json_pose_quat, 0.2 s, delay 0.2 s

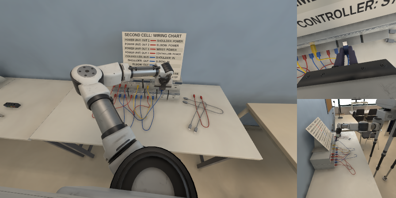R 796 -43 129, 36 1 -93, 2 -100 0, 14. Base. Head 5 49. Camera 248 7 633, 66 6 -75, 9 -100 0
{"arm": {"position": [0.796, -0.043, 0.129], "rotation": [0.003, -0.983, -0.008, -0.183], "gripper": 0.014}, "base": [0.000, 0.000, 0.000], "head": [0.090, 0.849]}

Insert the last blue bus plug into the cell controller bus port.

{"arm": {"position": [0.804, -0.041, 0.124], "gripper": 0.000}, "head": [0.088, 0.849]}
